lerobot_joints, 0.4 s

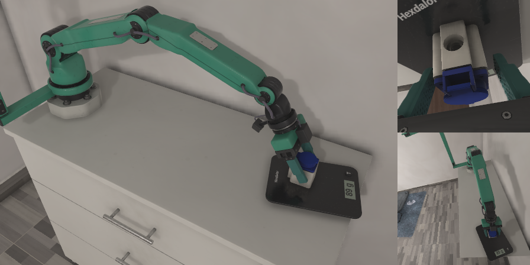R joints -3 65 46 36 0, 768 36 58, 55 3 -84, -5 100 0, 72. Camera 877 -633 679, -41 66 -63, 85 52 -1
{"j1.pos": -2.7, "j2.pos": 65.2, "j3.pos": 45.7, "j4.pos": 35.8, "j5.pos": 0.1, "grip.pos": 65}

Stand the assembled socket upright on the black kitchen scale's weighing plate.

{"j1.pos": -2.7, "j2.pos": 50.7, "j3.pos": 62.0, "j4.pos": 34.0, "j5.pos": 0.1, "grip.pos": 65}
